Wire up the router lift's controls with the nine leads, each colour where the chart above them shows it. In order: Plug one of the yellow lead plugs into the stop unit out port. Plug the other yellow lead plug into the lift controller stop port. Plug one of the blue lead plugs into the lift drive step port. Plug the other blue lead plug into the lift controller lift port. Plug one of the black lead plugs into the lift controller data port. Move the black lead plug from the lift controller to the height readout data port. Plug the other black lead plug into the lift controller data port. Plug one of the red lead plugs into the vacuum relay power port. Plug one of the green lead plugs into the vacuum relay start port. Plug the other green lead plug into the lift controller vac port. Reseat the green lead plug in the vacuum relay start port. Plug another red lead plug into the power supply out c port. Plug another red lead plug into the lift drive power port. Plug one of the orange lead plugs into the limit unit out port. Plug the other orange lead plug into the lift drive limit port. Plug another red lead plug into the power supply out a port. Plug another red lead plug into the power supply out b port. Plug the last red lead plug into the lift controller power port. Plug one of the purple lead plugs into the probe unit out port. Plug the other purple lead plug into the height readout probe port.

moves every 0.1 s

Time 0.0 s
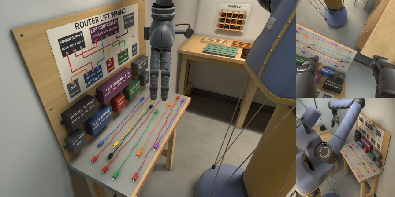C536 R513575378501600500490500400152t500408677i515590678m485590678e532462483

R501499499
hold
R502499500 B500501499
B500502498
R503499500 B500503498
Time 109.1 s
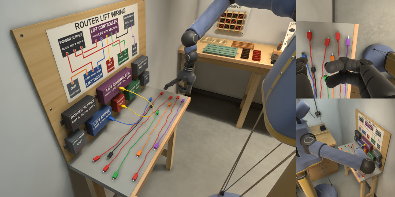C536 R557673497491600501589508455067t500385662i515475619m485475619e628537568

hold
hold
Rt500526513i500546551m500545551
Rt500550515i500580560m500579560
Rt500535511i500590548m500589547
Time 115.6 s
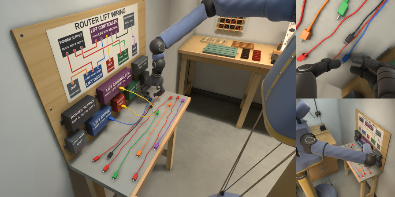C536 R508683508485598516402488484023t500476659i515523660m485522660e597552557

R497502499502518502500
R496504499502516502500
R498506499501512501500
R499507499
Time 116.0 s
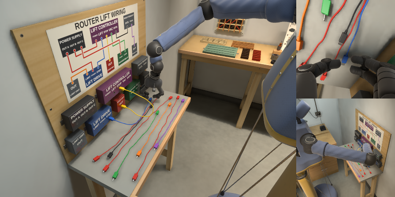C536 R507685508488597520401486505023t500476659i515523660m485522660e593556554

R500505499500502500500
hold
hold
hold
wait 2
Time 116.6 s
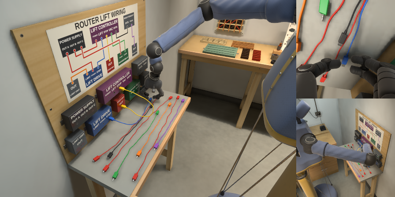C536 R507687508488597520401486505023t500476659i515523660m485522660e592557554

R500504499501500500500e497501498
R500510500e496504497
R499512500501500501500
R498511500501500501500
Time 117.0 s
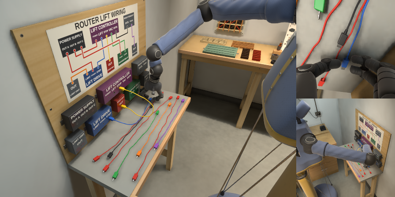C536 R506691508487597522401486505023t500476659i515523660m485522660e591558553

R498509500
R499506500
R499502500
hold
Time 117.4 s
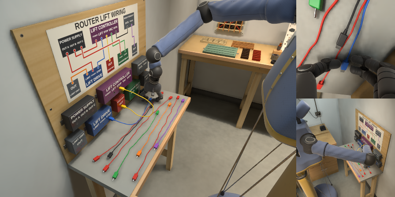C536 R506693508487597522401486505024t500476658i515523660m485522660e591560552

Rt500499501
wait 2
Ri500495500m500496500
hold
Rm500495500
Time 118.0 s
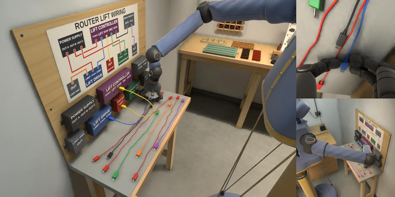C536 R505693509488597522401486505021t500476657i515519660m485520660e590560552

Ri500495500m500496500
Ri500495500m500496500
Ri500495500m500496500
Ri500495500m500496500
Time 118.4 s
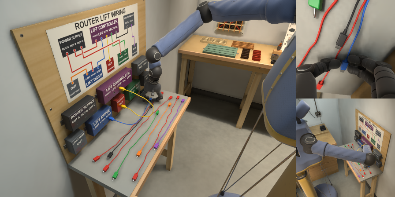C536 R505693509488597522401486505016t500476657i515514660m485515660e590560552

Ri500495500m500496500
Ri500495500m500495500
Ri500495500m500495500
Ri500495500m500495500
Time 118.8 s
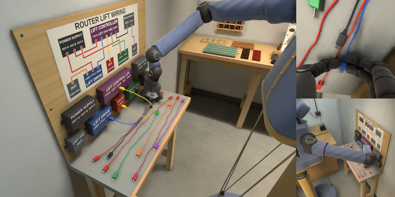C536 R505693509488597522401486505011t500476657i515509660m485510660e590560552

Ri500495500m500495500
Rt500507499i500497498m500497498
Rt500518493i500489493m500490493
R501501499t500527486i500482488m500482488
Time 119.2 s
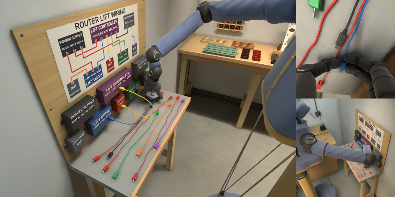C536 R505693509488597522401486505008t500477658i515506660m485508660e590560552

Rt500529483i500480486m500479486
Ri500480486m500478486
Rt500528482i500479486m500477485
Rt500528481m500476485
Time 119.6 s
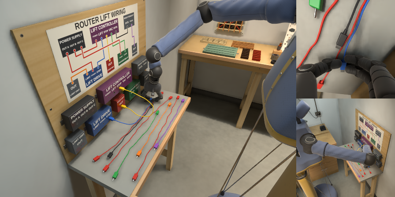C536 R506693509488597522401486505006t500479659i515505660m485509661e590560552

R500501499t500529481
R500501499
Ri500478485
R500501499
hold
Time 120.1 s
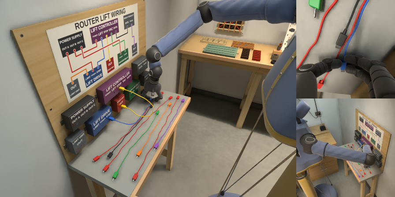C536 R505693509487597522401486505006t500479659i515505661m485510661e590560552

Rt500529480m500474484
R501501499
hold
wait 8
Rt500530479i500477483
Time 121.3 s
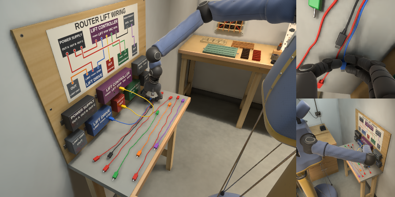C536 R505692509487597522401485505005t500479660i515505661m485510661e591559552

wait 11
Rt500528480m500475484
Rt500524485i500484488m500481488
Rt500510494i500501495m500497495
Rt500498499i500515498m500511498
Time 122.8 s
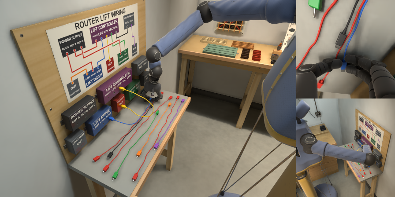C536 R505693509487597522401485505006t500481659i515508660m485511660e591559552

Rt500496500i500517499m500513499
Rt500494501i500517501m500513500
Rt500494501i500508501m500507501
Rt500494501i500502500m500501500
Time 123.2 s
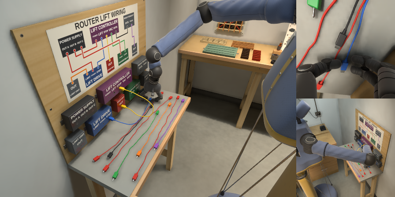C536 R505693509487597522401486505025t500477658i515524660m485524660e591560552

hold
Rt500496502
Ri500499500
hold
Rt500498502
R501499498t500499502
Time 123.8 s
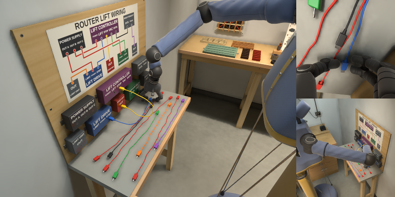C536 R505693509487597522401486505026t500474658i515523660m485523660e591560552

R501499497
hold
Rt500499501
hold
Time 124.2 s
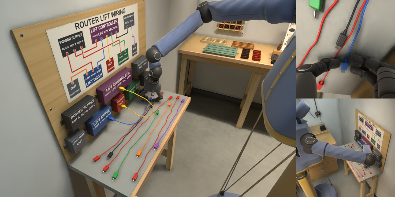C536 R505693508487597522401486505025t500475659i515523660m485523660e590560552

Rt500499501
Rt500503500i500497500m500497500
Rt500505500i500495500m500495500
hold
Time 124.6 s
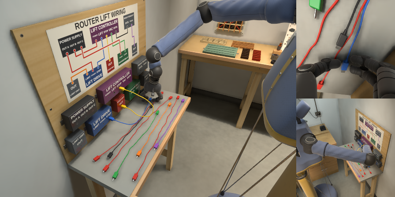C536 R506693508487597522401486505021t500477659i515521660m485521660e590560552

Rt500504500i500495500m500495500
Rt500503500i500495500m500495500
Rt500503500i500495500m500495500
Rt500504500i500495500m500495500
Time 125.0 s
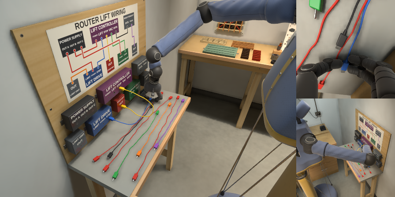C536 R506693508487597522401486505011t500481659i515515660m485515660e590560552

Rt500504500i500495500m500495500
Rt500499500i500495500m500501500
Ri500495500m500501500
Ri500494499
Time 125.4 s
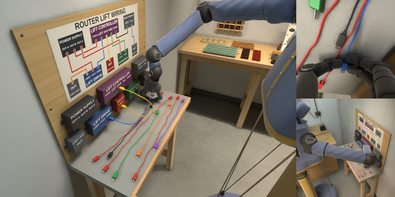C536 R505693508487597522401486505009t500481659i515511661m485514660e590560552

Ri500494500
Rt500504498i500497498m500497498
Rt500515492i500490493m500489494
Rt500524485i500483487m500481489
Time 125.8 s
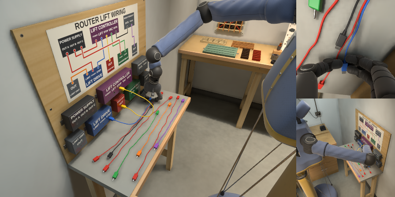C536 R505693508487597522401486505006t500482658i515508660m485514659e590560552

Rt500526482i500480486m500479488
Rt500526482i500479486m500478487
hold
Rt500526481i500478485
Rt500527481m500477486
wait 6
R500496499
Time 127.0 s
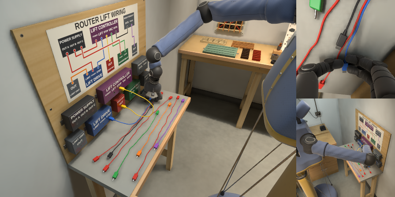C536 R506693508487597522401486505005t500483659i515508661m485514660e591560552

R500490497
R504482491500497500500
R511476482500493500500
R519476471501490499500e502488504
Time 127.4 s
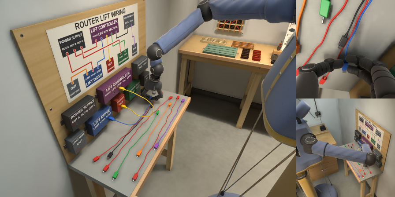C536 R507687505486597521401486501005t500484659i515509661m485514661e592557553

R525479463501488499500e499491501
R529484460501488499500e499496500
R534491458500489499500
R534495458500491499500e496502498
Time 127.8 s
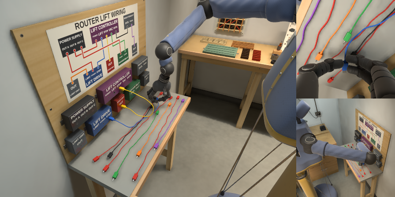C536 R519680489483597519402486484005t500484659i515509661m485514661e591554553

R533499457500492499500e484496491
R528501455500494499500e473491486
R524502453500495499500e471499483
R517502450500495499500e461498474
